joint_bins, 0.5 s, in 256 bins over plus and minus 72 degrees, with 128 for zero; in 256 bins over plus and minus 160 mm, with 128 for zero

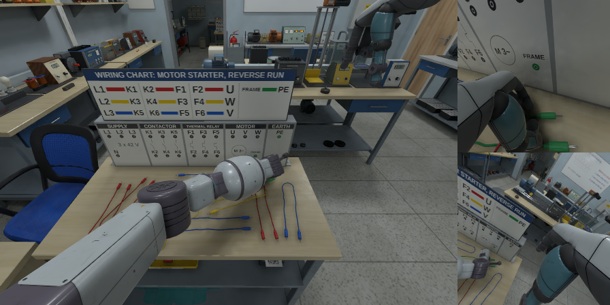R joints 103 59 -51 111 -107 100 -137, 654 -313 1390, 0 0 -100, 100 0 0, 83, tips 21 -14 152, 22 125 154, 8 54 93. L joints 77 -2 -84 50 22 -71 117, 879 -153 799, 22 -23 -95, -71 -70 0, 11, tips 23 -36 133, 26 -81 136, 8 -54 93. Torso joints 530. Base. Head 0 38. Camera 162 1 1519, 79 0 -62, 0 -100 0

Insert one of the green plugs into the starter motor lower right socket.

128 128 128 128 128 128 128 178 128 128 128 128 128 128 128 128 128 129 122 129 118 128 131 126 25 129 129 128 127 128 128 128 128 128 128 128 128 128 128 128
